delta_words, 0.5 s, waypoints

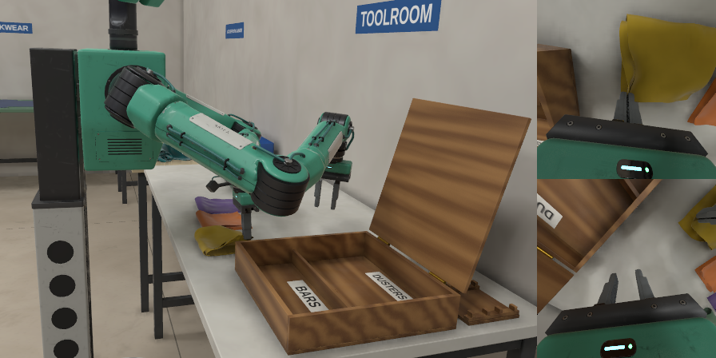R 168 392 1323, -4 100 4, -96 -5 26, 33. L -40 481 1307, 7 100 -5, -27 7 96, 2. Base. Camera 1378, 1 24 97, 100 -4 0

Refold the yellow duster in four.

R left 17 down 2 tipaway 2 ccw 35 tipright 2 L left 37 up 51 away 21 tipnear 7 tipright 11 close 2 B500500500
